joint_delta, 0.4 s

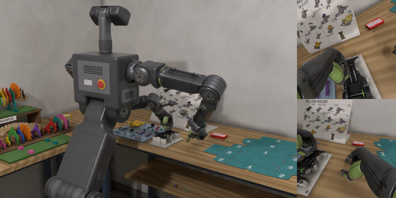R joints 10 87 -66 118 -63 -19 173, 344 -293 42, 20 56 -80, 98 -14 14, 17, tips 15 24 124, 15 69 125, 6 43 75, -10 40 66, -22 39 60. L joints 37 -1 -76 97 3 -92 87, 382 -135 42, -2 -19 -98, -100 -9 4, 0, tips 18 -38 106, 19 -52 107, 7 -45 63, -10 -43 56, -22 -42 51. Torso joints 456. Base. Camera -1182 -1092 664, 80 56 -23, 57 -82 0

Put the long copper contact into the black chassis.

R500500501498499502502500t500500500i500500501m500500500r500499499l501500500 L492501494485494516503500t500496498i501505498m500500500r500501500l501500500 B500500500
